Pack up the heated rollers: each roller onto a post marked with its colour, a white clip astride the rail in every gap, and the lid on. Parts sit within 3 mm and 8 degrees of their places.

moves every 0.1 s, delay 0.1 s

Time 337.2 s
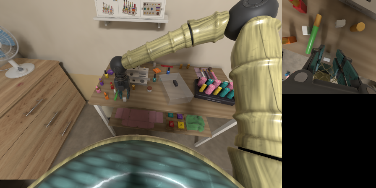C550 R473633359500600500600500498037e581524345

hold
R500500499500500500475
hold
hold
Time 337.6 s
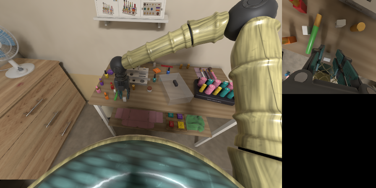C550 R473633359500600500600500498031e581525345

hold
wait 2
R500498500
R500489500
R500478500e504489494
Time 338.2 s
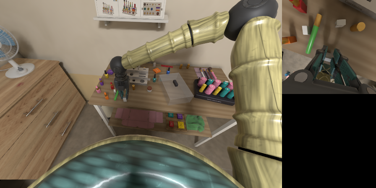C550 R473633359500600500600500498021e581524345

R502464501e509484491
R507456502499501499500e514481488
R518455504e523481484
R530461506498502499500e532485482
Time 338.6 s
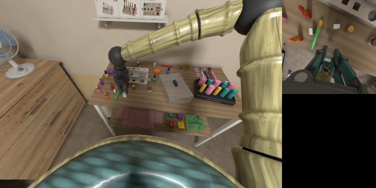C550 R474619360500600500600500497021e585518341

R542472509498502499500e539491482
R549483510498502498500e542497483
R551492510498502498500e542502483
R552497511497502498500e540504483
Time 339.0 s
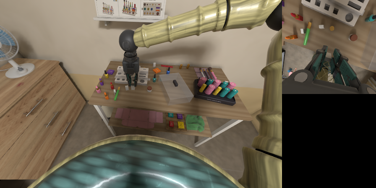C550 R491606363501600498600499495021e601513333

R553499511497503498500e539506482
R553500511498503498500e537506481
R553501511498502498500e534506481
R552501511498502498500e532507482
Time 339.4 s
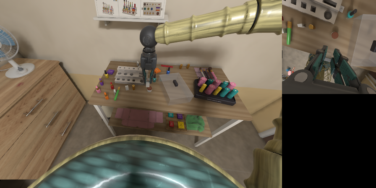C550 R514605367503600494600497491021e619516324

R552501511498503497500e530507482
R552501511498503497500e528507481
R551500511497503497500e526507481
R552501511497503497500e525508482
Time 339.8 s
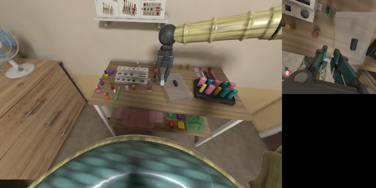C550 R537605372505599491599494488021e633519316

R551501511498503497500e523507482
R552501511498503498500e522508482
R552501511498503498500e519507483
R552501512498503497500e518507484
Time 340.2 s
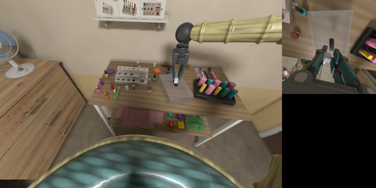C550 R559605377507599486598491483021e644523307

R552501511498503497500e516507485
R552500511498503497500e515507486
R551500511498502497500e513507487
R551500511498502497500e511505488
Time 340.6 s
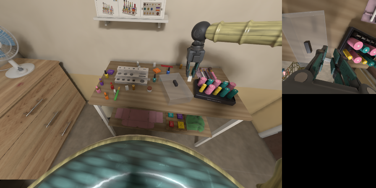C550 R582606382509598483597487479021e652526300

R552501511498502497500e511506489
R552500511498503497500e510507490
R552500510e508506492
R552501511499502498500e508506492
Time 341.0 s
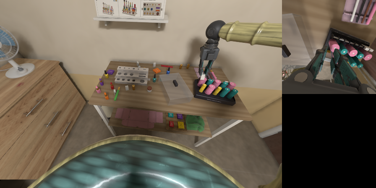C550 R605606386511597479596484476021e657529295

R552501511499502497500e506506495
R551502510499501497500e505506496
R549503509499501498500e505507497
R544505507499501498500e504507498
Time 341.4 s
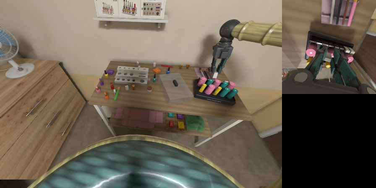C550 R628606391513596477595481474021e660532292

R533508505e503507499
R521510503
R510508501
R503504499
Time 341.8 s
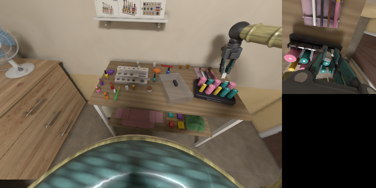C550 R643609393514596475594480473021e661535291

hold
R499500500
hold
hold
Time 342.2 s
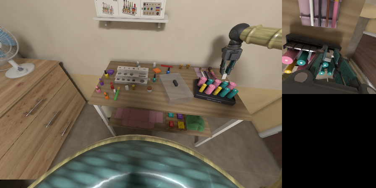C550 R644611393514596476594479473021e662536291

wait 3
R499499500
hold
hold
R498502495
R496505492499501501500
R497506493
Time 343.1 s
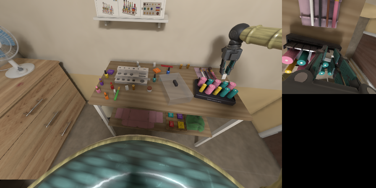C550 R644611392514596476594479473021e662536290

R497505496
R497505499
R498505500
R499504500500500501500
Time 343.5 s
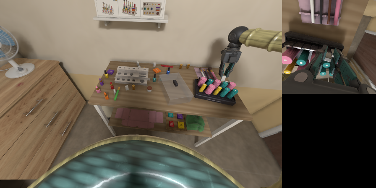C550 R643614390513596475594480473021e663536289

R500503499501500502500
R500502498502500503500
R500501496504500504500
R500501495510500506500
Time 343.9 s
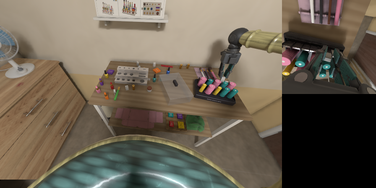C550 R643615389511596476595482473021e664537288

R501502494514500508500e523515463
R502507494514500508500
R501512496511500506500
R499508498506500503500
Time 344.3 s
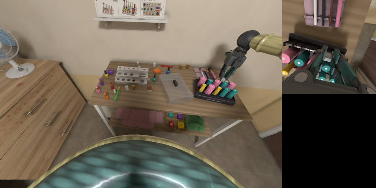C550 R644617387502600493596496471021e671543276

R499502499503501501500
R499499500
R499499500500500500500
R499499500500500500510
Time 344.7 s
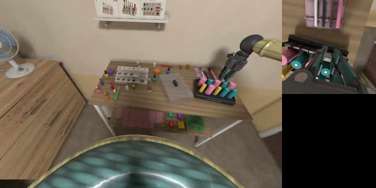C550 R644620387499600499595501470021e674545271

R499499500500500500508
hold
hold
R499498500
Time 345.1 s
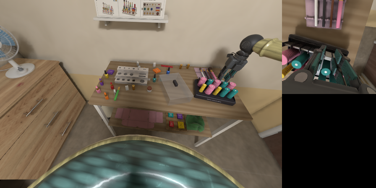C550 R644619387499600499596501470029e674545272

R498489500
R494481500
R476483500500498500500
R458489500500497500500e494493510
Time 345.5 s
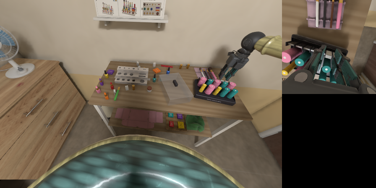C550 R643615387499600499596501470029e673543271

R449495500500497500500e492494515
R447498499500496500500e490491517
R446499499500495500500e489491519
R446499500500495500500e488493521
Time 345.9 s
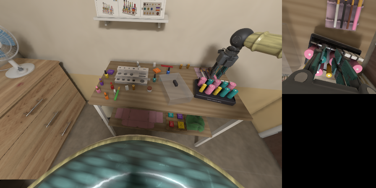C550 R623612387499600499597500476029e670539277

R445500500500495501500e486492522
R447499500500495501500e485492523
R447499499500494500500e483490524
R446499500500494500500e481490526
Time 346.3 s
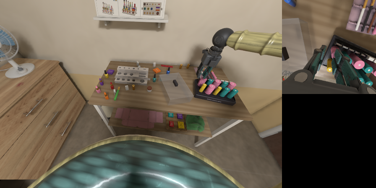C550 R600612386500600499599500483029e664535287

R445500500500493501500e480492526
R446500499500493501500e479492526
R447500499500493501500e477492527
R446499500500494500500e475492528
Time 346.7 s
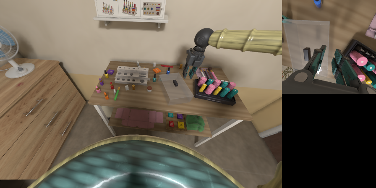C550 R576612386500600499600500493029e655531299

R446500500500494500500e473493528
R446500499500493501500e472494527
R446499499501493501500e470494527
R447499500501493500500e469494527
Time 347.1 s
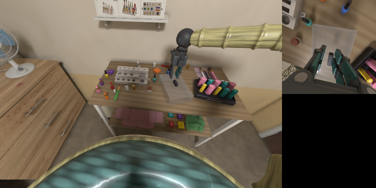C550 R553612386500600499600500503029e643528311

R447500500500493500500e467496527
R446500500500494501500e465496526
R447500499500494501500e464497525
R447499499500494500500e463497524
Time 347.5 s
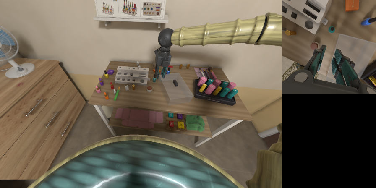C550 R530612386500600499599500513029e628525323

R447500499501494500500e461498523
R446501500501495501500e460499522
R446500500500495501500e459500521
R447501499500495500500e458502520
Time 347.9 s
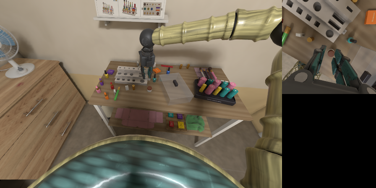C550 R506612386500600500598500521029e610524334

R448505499501496500500e457503518
R449509499501496501500e458505517
R456516499500497501500e463509515
R466522500500498500500e469512513
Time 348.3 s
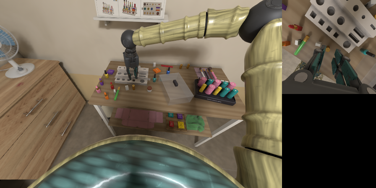C550 R483615386500600500596500528029e591525342

R479524500e480513510
R490521500e491510506
R497514500e498507503
R499506500
